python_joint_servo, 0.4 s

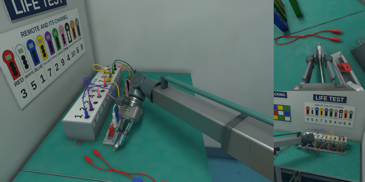R joints -44 85 245 245 48 -107 70, 560 720 45, -75 28 -61, 35 94 0, 10. Torso joints 579. Base. Camera 120 570 538, 83 15 -53, 15 -99 -4
arm.servo_j([-0.769, 1.481, 0.245, 0.245, 0.844, -1.863, 1.218])
arm.gripper.move(0.010)
torso.move(0.579)
base.move(0.000, 0.000, 0.000)

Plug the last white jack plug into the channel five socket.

arm.servo_j([-0.849, 1.676, 0.238, 0.238, 0.426, -1.862, 1.193])
arm.gripper.move(0.000)
